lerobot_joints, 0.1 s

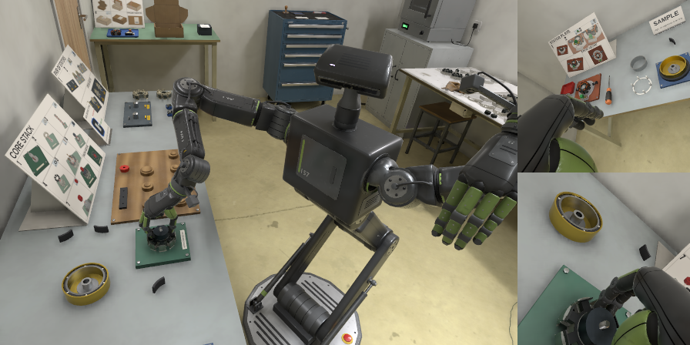R joints 109 44 -119 115 58 -76 103, 500 -214 50, -1 -1 -100, 91 -42 0, 35, tips 14 21 124, 24 71 125, 7 71 125, -10 43 56, -22 41 51. L joints 30 124 17 97 125 -93 15, 282 404 438, 0 0 -100, -100 0 0, 96, tips 15 12 123, 21 -106 124, 4 -106 125, -13 -107 122, -28 -104 102. Torso joints 345. Base. Camera 804 495 774, -57 -60 -56, -76 65 7
{"right_j1.pos": 109.0, "right_j2.pos": 44.0, "right_j3.pos": -119.0, "right_j4.pos": 115.0, "right_j5.pos": 57.9, "right_j6.pos": -75.9, "right_j7.pos": 102.8, "right_grip.pos": 36, "right_thumb_x.pos": 13.9, "right_thumb_y.pos": 20.9, "right_thumb_z.pos": 124.4, "right_index_x.pos": 23.6, "right_index_y.pos": 70.7, "right_index_z.pos": 125.3, "right_middle_x.pos": 6.8, "right_middle_y.pos": 71.1, "right_middle_z.pos": 125.1, "right_ring_x.pos": -9.9, "right_ring_y.pos": 43.0, "right_ring_z.pos": 55.9, "right_little_x.pos": -21.6, "right_little_y.pos": 41.4, "right_little_z.pos": 51.0, "left_j1.pos": 30.3, "left_j2.pos": 124.0, "left_j3.pos": 16.7, "left_j4.pos": 97.2, "left_j5.pos": 124.5, "left_j6.pos": -93.1, "left_j7.pos": 15.3, "left_grip.pos": 100, "left_thumb_x.pos": 15.0, "left_thumb_y.pos": 12.0, "left_thumb_z.pos": 123.1, "left_index_x.pos": 21.1, "left_index_y.pos": -105.6, "left_index_z.pos": 124.2, "left_middle_x.pos": 4.0, "left_middle_y.pos": -106.2, "left_middle_z.pos": 125.3, "left_ring_x.pos": -12.6, "left_ring_y.pos": -106.9, "left_ring_z.pos": 121.5, "left_little_x.pos": -28.2, "left_little_y.pos": -104.4, "left_little_z.pos": 102.2, "t1.pos": 344.9, "forward.pos": 0.0, "left.pos": 0.0, "turn_left.pos": 0.0}

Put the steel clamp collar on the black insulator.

{"right_j1.pos": 108.9, "right_j2.pos": 44.1, "right_j3.pos": -119.0, "right_j4.pos": 115.0, "right_j5.pos": 57.7, "right_j6.pos": -75.9, "right_j7.pos": 102.9, "right_grip.pos": 22, "right_thumb_x.pos": 15.0, "right_thumb_y.pos": 22.9, "right_thumb_z.pos": 123.9, "right_index_x.pos": 23.6, "right_index_y.pos": 69.8, "right_index_z.pos": 124.8, "right_middle_x.pos": 5.7, "right_middle_y.pos": 70.1, "right_middle_z.pos": 124.7, "right_ring_x.pos": -10.0, "right_ring_y.pos": 43.3, "right_ring_z.pos": 55.7, "right_little_x.pos": -21.0, "right_little_y.pos": 40.6, "right_little_z.pos": 51.5, "left_j1.pos": 30.3, "left_j2.pos": 124.0, "left_j3.pos": 16.7, "left_j4.pos": 97.2, "left_j5.pos": 124.5, "left_j6.pos": -93.1, "left_j7.pos": 15.3, "left_grip.pos": 100, "left_thumb_x.pos": 15.0, "left_thumb_y.pos": 12.0, "left_thumb_z.pos": 123.1, "left_index_x.pos": 21.1, "left_index_y.pos": -105.6, "left_index_z.pos": 124.2, "left_middle_x.pos": 4.0, "left_middle_y.pos": -106.2, "left_middle_z.pos": 125.3, "left_ring_x.pos": -12.6, "left_ring_y.pos": -106.9, "left_ring_z.pos": 121.5, "left_little_x.pos": -28.2, "left_little_y.pos": -104.4, "left_little_z.pos": 102.2, "t1.pos": 344.9, "forward.pos": 0.0, "left.pos": 0.1, "turn_left.pos": 0.0}
